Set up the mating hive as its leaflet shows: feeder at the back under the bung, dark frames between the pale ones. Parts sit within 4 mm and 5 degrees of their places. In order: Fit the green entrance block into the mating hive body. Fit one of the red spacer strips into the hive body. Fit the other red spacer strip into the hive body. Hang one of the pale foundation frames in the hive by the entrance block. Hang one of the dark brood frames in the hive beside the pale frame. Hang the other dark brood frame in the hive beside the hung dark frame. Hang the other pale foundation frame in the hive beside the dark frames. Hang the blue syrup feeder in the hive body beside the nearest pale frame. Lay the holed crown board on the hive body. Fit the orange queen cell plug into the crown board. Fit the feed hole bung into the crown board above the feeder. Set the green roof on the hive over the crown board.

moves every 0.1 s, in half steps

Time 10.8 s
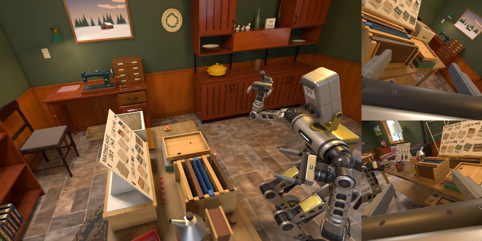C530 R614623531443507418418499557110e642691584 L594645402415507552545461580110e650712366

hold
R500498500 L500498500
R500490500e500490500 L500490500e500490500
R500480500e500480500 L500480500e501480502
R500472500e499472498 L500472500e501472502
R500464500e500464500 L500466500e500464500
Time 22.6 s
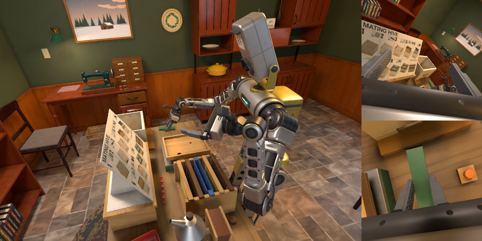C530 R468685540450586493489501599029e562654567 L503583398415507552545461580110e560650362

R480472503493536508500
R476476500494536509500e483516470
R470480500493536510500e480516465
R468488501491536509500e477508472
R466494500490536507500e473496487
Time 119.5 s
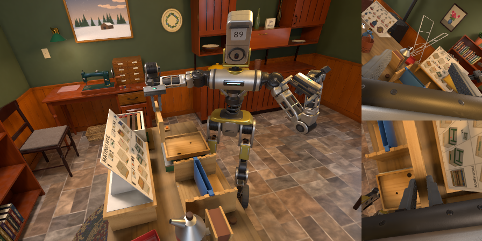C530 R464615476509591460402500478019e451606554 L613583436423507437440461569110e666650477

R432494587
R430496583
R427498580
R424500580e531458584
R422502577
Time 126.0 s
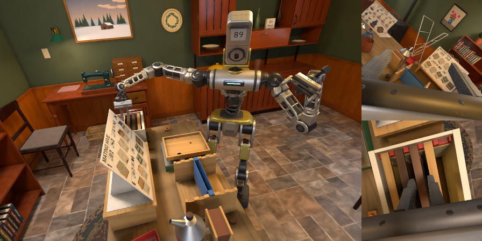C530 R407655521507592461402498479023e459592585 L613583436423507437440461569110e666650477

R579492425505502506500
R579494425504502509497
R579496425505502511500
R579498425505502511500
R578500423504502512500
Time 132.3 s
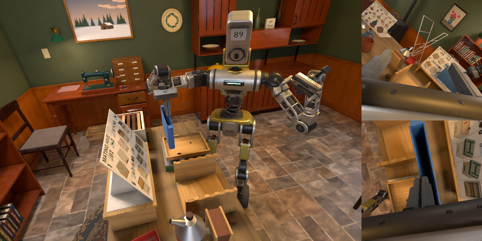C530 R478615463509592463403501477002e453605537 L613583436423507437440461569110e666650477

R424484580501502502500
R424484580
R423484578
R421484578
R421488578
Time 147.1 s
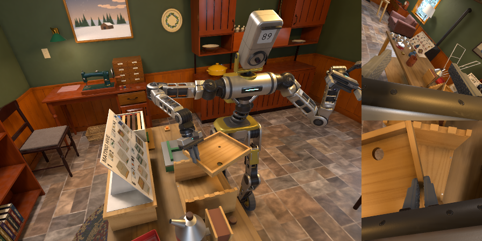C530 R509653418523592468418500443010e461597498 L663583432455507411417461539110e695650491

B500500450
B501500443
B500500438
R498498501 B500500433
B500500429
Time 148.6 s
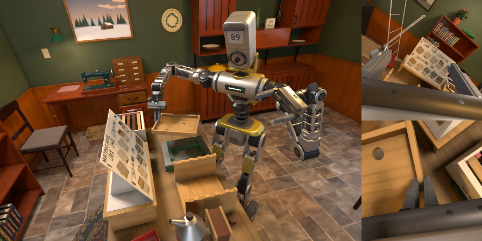C530 R457653512492592462403501522010e484596601 L569583407404507473473461588110e635650424

B500500426
B500500431
L503500500 B500500436
B500500441
B500500446
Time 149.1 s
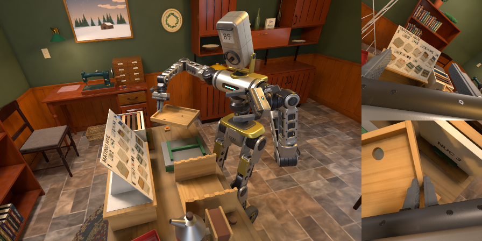C530 R458653546482592465411501546010e507596626 L540583416400507499496461592110e608650415

B500500452
B500500459
R500500497 L502500499 B500500466
B500500473
L502500499 B500500481
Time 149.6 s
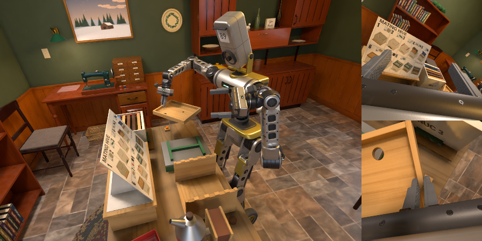C530 R462653565478592468419501559010e522597636 L525583424401507513510461591110e592650413

R502498499 B500500489
R500498497 L502500499 B500500495
hold
hold
hold
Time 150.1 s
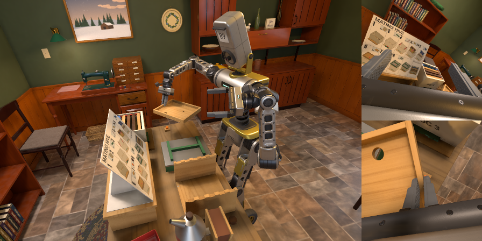C530 R463653567477592469421501561010e524597638 L523583425401507515511461591110e590650413

R497498500
R477496499499506498500
R454494499499514498500
R426490497499524498500
R405488495499530498500
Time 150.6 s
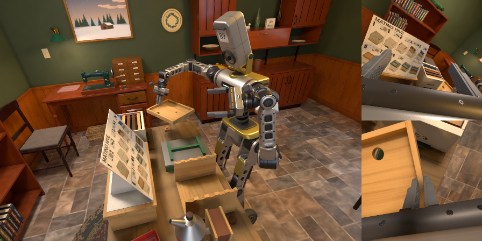C530 R451652567473592473429500571010e518601635 L523583425401507515511461591110e590650413

R396490494499530498500
R395490495497530500500
R395490495497532500500
R395490495498532501500
R395494495500532500500
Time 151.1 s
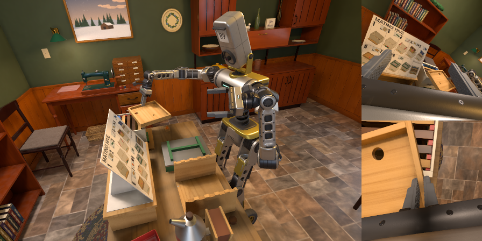C530 R422650566467592482453500588010e500613619 L523583425401507515511461591110e590650413

R395498495500532500500
R398504495498532501500
R403510496498530501500
R429518497498522501500
R459522498498514501500
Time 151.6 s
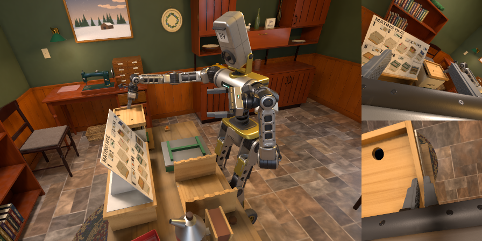C530 R399654565464593492478500597010e485614597 L523583425401507515511461591110e590650413

R481514501497508502500
hold
R500498500498500501500
hold
hold
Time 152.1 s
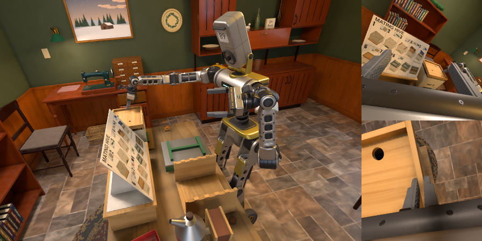C530 R397655565463592493480499598010e485614594 L523583425401507515511461591110e590650413

R500504497496500501500
R502512496494498502500
R503516498
R503514498496498501500
hold
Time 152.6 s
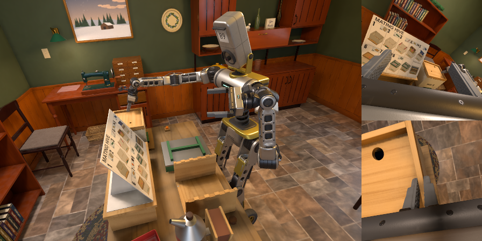C530 R398659564462592490479501598010e485616596 L523583425401507516512461591110e590650413

hold
hold
hold
R502500499496500498500
R500504497
R499504498
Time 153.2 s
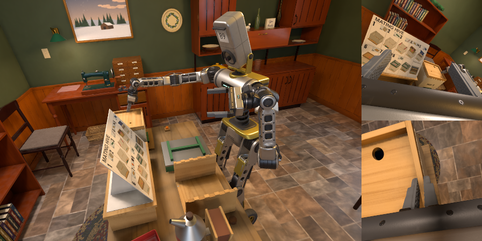C530 R398659564462592490478502598010e485616595 L523583425401507515512461591110e590650413

R500504500
hold
R502500499497502500500
hold
R500500500497500500500
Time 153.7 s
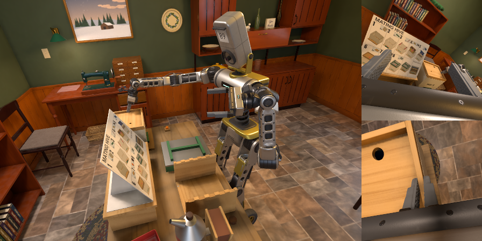C530 R398660564462592490479502598010e485617595 L523583425401507515512461591110e590650413

hold
hold
R500502500500500500514
hold
hold
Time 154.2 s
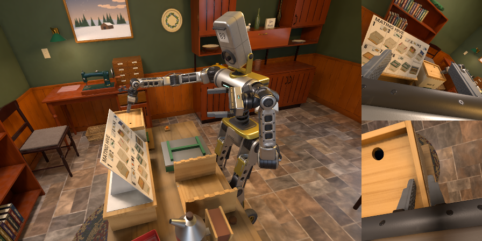C530 R398660564462592490479502598024e485617595 L523583425401507515512461591110e590650413

hold
hold
hold
R501476502
R504454502500500500503
R523442501
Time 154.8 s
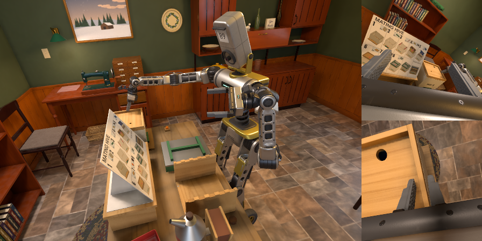C530 R398655564462592490479502598024e485615596 L523583425401507515512461591110e590650413

R546448501502500499509
R571470505502502499500
R594498506501504502505
R604518506501504502500
R604528506503504500506
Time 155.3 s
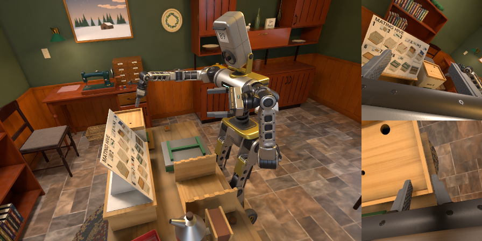C530 R418649565461592492481501598038e495614613 L523583426401507516512461591110e590650413

R601536506
R601544506502502499503
R596550507502504499500
R592556504500504500500
R587564504
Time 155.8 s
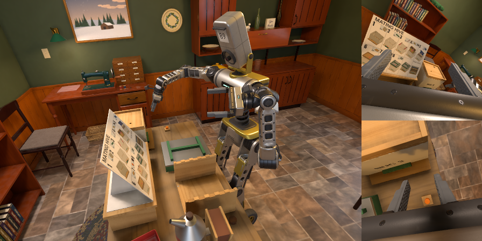C530 R444661567459591495484499599047e509611628 L523583425401507516512461591110e590650413

R580572504499502498500
R570580504497504500500
R561586502
R548590502500502500500
R533590501500502500500
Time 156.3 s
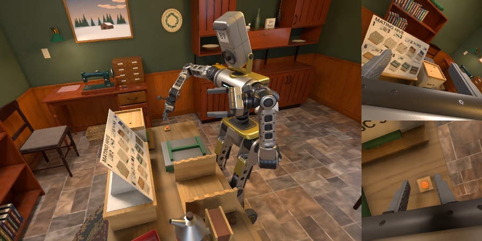C530 R462683568459591495487500599047e514610632 L523583425401507516512461591110e590650413

R520576500
R511552502
R506526501
hold
hold
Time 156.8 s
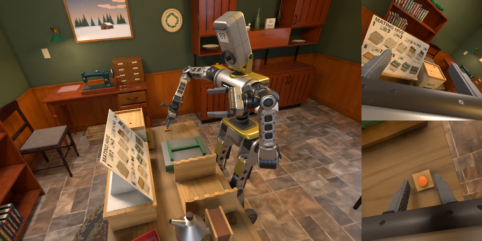C530 R465695568459591495487500599047e513615631 L523583425401507515512461591110e590650413

hold
R500512500
R501526502498498501500e495502496
R501530502
R498524501
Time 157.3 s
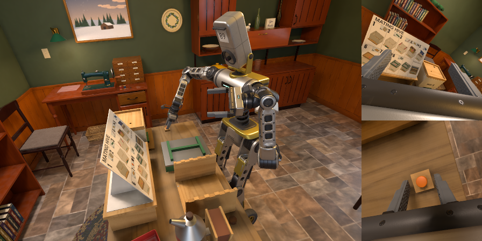C530 R465700568458591494487500599047e512615630 L523583425401507515512461591110e590650413

R502516499
R500506500
hold
hold
R500500500500500500460
R500500500500500500460
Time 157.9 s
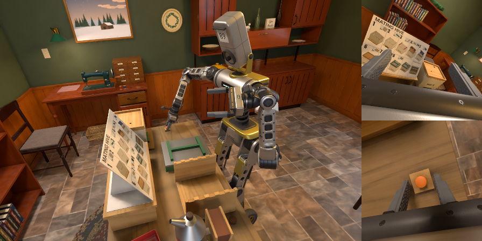C530 R465702568459591494487500599032e512617629 L523583425401507515512461591110e590650413

R500500500500500500468
hold
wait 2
R500484500
R499464498
R495442489
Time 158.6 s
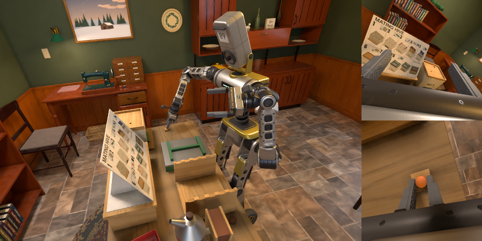C530 R465698568458591494487501599020e513615630 L523583425401507515512461591110e590650413

R489428478
R480420463
R471420450502498499500
R462422441
R456424440500498500500
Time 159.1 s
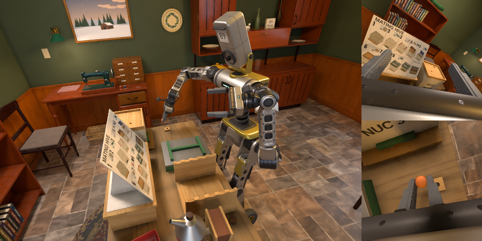C530 R459677557459591494486500599020e508615626 L523583425401507515511461591110e590650413

R453426443
R449428443500498500500
R444430444499496498500
R440432445
R434436447498498501500e453492435
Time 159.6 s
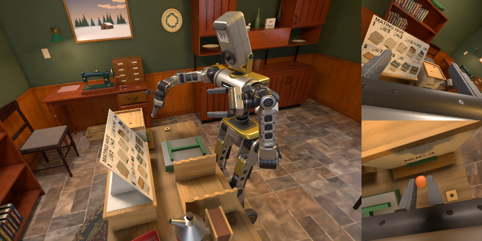C530 R444657542460591492483501599020e494619611 L523583425401507515511461591110e590650413

R429440450
R424446454501498502500
R418452456501498502500
R412470460501498502500
R411490466500498503500
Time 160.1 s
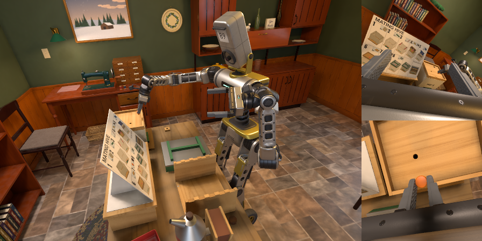C530 R423644529460592492481500598020e483614591 L523583425401507515511461591110e590650413

R426524477500498503500
R446550487
R466558495
R482548499
R493528500
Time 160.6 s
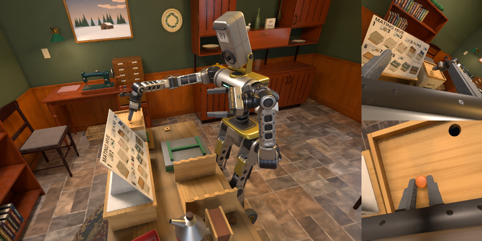C530 R410654525460591492480500598020e482616581 L523583425401507515511461591110e590650413

R498512501501500502500
hold
hold
hold
R503504500
R503508500500498500500
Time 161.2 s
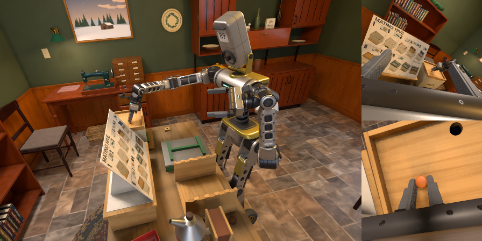C530 R410656525459591492480500598020e482617581 L523583425401507515512461591110e590650413

R504510499
R504510499
R502512499
R500514500
R500516503
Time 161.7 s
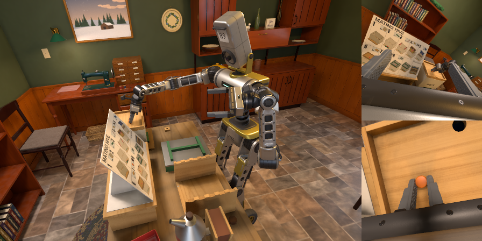C530 R411659525459591492479500598020e482619581 L523583425401507515512461591110e590650413

R500510503
hold
R500500500500500500500
hold
hold
R500500500500500500514
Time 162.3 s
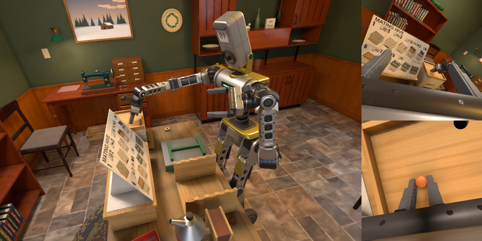C530 R411660525459591491479500598021e482619582 L523583425401507515512461591110e590650413

hold
hold
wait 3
R500476500 L523506498495502494500
R502450503 L550514493489504488492
R515432517 L568534488483506480500
